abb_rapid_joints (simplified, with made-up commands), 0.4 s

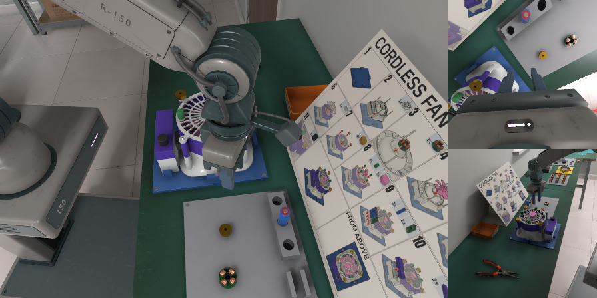R joints 2 25 -5 97 2 58 9, 570 -48 109, 0 -1 -100, -28 -96 1, 36. Torso joints 365. Camera 605 -335 542, -10 61 -78, 99 10 -5
MoveAbsJ [1.6,25.0,-4.8,97.1,1.9,57.9,9.0], v10, fine, tool0;
g_MoveTo 36.3;
Set_torso [365.1];

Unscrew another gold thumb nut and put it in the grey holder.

MoveAbsJ [-9.3,24.1,-14.3,93.9,6.1,62.7,58.2], v150, fine, tool0;
